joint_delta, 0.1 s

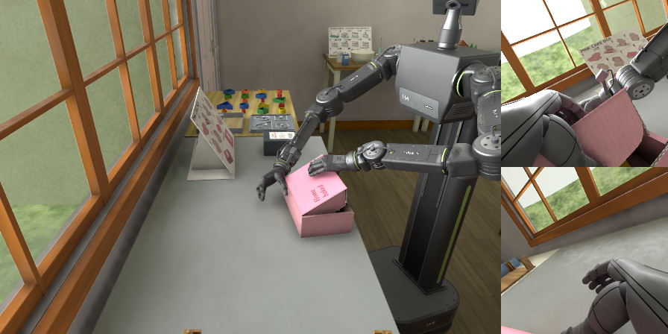R joints 61 11 -96 41 46 13 106, 684 33 57, 14 92 -38, 99 -15 0, 66, tips 13 0 104, 17 79 105, 3 79 105, -10 79 103, -23 80 90. L joints 66 51 -93 110 17 -22 78, 526 65 124, 18 -47 -87, -83 40 -38, 65, tips 13 1 104, 17 -76 105, 3 -77 105, -10 -77 102, -24 -78 91. Torso joints 811. Base. Camera 1057 964 706, -26 -84 -48, -95 31 -2

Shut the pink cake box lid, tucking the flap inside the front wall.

R501499497497500502504500t500500500i500499501m500500500r500500500l500501500 L322504644496307540546484t499496500i501500500m501501500r500501500l500500500 B500500500
